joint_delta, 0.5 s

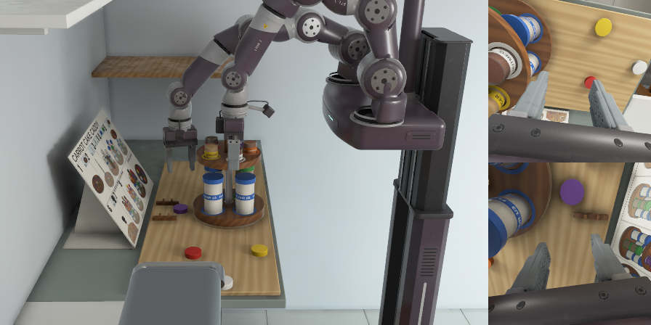R joints -13 65 18 53 0 44 88, 568 -74 131, 0 0 -100, 97 26 0, 56. L joints -6 11 49 90 0 29 5, 413 149 240, 1 0 -100, 2 100 0, 56. Torso joints 888. Base. Camera 436 1548 798, -3 -93 -37, -100 3 1

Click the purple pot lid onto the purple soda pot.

R441621454396501524697500 L631501597567505337368500 B500500500
